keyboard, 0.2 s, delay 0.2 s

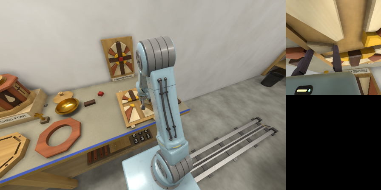R -4 584 510, -4 98 21, -97 2 -26, 56. Base. Head -22 45. Camera 1457, 0 71 71, 100 0 0

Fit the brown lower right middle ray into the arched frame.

> a1 r3 z9
